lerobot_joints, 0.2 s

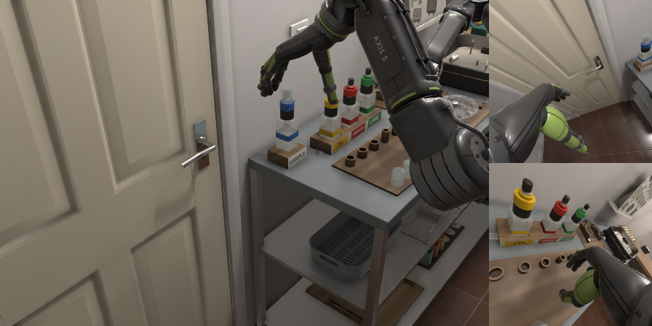R joints 114 36 -120 124 -102 98 -34, 412 -212 127, -1 -1 -100, 47 -88 0, 46, tips 15 16 124, 23 77 125, 6 77 125, -10 40 66, -21 39 60. L joints 131 60 -86 91 92 -98 31, 462 339 443, 0 0 -100, -100 0 0, 96, tips 15 12 123, 21 -106 124, 4 -106 125, -13 -107 122, -28 -104 102. Torso joints 457. Base. Camera 117 1093 831, 45 -71 -54, -86 -51 -4
{"right_j1.pos": 114.1, "right_j2.pos": 35.5, "right_j3.pos": -120.2, "right_j4.pos": 123.8, "right_j5.pos": -102.4, "right_j6.pos": 97.8, "right_j7.pos": -33.7, "right_grip.pos": 48, "right_thumb_x.pos": 14.6, "right_thumb_y.pos": 16.0, "right_thumb_z.pos": 124.0, "right_index_x.pos": 23.4, "right_index_y.pos": 77.0, "right_index_z.pos": 125.2, "right_middle_x.pos": 6.1, "right_middle_y.pos": 77.2, "right_middle_z.pos": 125.1, "right_ring_x.pos": -9.8, "right_ring_y.pos": 39.9, "right_ring_z.pos": 65.9, "right_little_x.pos": -21.4, "right_little_y.pos": 38.6, "right_little_z.pos": 59.7, "left_j1.pos": 131.0, "left_j2.pos": 60.2, "left_j3.pos": -85.8, "left_j4.pos": 90.7, "left_j5.pos": 92.2, "left_j6.pos": -97.6, "left_j7.pos": 30.9, "left_grip.pos": 100, "left_thumb_x.pos": 15.0, "left_thumb_y.pos": 12.0, "left_thumb_z.pos": 123.1, "left_index_x.pos": 21.1, "left_index_y.pos": -105.7, "left_index_z.pos": 124.2, "left_middle_x.pos": 4.0, "left_middle_y.pos": -106.2, "left_middle_z.pos": 125.3, "left_ring_x.pos": -12.5, "left_ring_y.pos": -106.9, "left_ring_z.pos": 121.5, "left_little_x.pos": -28.1, "left_little_y.pos": -104.4, "left_little_z.pos": 102.2, "t1.pos": 457.4, "forward.pos": 0.0, "left.pos": 0.0, "turn_left.pos": 0.0}

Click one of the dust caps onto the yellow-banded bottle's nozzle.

{"right_j1.pos": 110.0, "right_j2.pos": 29.0, "right_j3.pos": -118.7, "right_j4.pos": 126.5, "right_j5.pos": -100.9, "right_j6.pos": 98.9, "right_j7.pos": -23.6, "right_grip.pos": 48, "right_thumb_x.pos": 14.6, "right_thumb_y.pos": 16.1, "right_thumb_z.pos": 124.0, "right_index_x.pos": 23.4, "right_index_y.pos": 77.0, "right_index_z.pos": 125.2, "right_middle_x.pos": 6.0, "right_middle_y.pos": 77.3, "right_middle_z.pos": 125.1, "right_ring_x.pos": -9.9, "right_ring_y.pos": 40.1, "right_ring_z.pos": 65.6, "right_little_x.pos": -21.2, "right_little_y.pos": 38.6, "right_little_z.pos": 59.7, "left_j1.pos": 131.0, "left_j2.pos": 60.2, "left_j3.pos": -85.8, "left_j4.pos": 90.7, "left_j5.pos": 92.2, "left_j6.pos": -97.6, "left_j7.pos": 30.9, "left_grip.pos": 100, "left_thumb_x.pos": 15.0, "left_thumb_y.pos": 12.0, "left_thumb_z.pos": 123.1, "left_index_x.pos": 21.1, "left_index_y.pos": -105.6, "left_index_z.pos": 124.2, "left_middle_x.pos": 4.0, "left_middle_y.pos": -106.2, "left_middle_z.pos": 125.3, "left_ring_x.pos": -12.5, "left_ring_y.pos": -106.9, "left_ring_z.pos": 121.5, "left_little_x.pos": -28.1, "left_little_y.pos": -104.4, "left_little_z.pos": 102.2, "t1.pos": 457.4, "forward.pos": 0.0, "left.pos": 0.0, "turn_left.pos": 0.0}
